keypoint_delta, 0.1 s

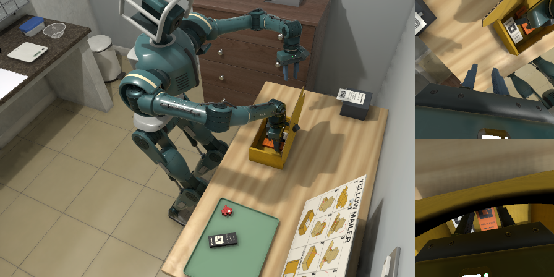R 214 1131 935, 12 99 -6, -40 0 -92, 49. L 281 943 1157, 5 98 -17, -96 0 -27, 33. Base. Camera 1153, -6 75 66, 100 8 0

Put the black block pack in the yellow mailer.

R500485500 B500500500
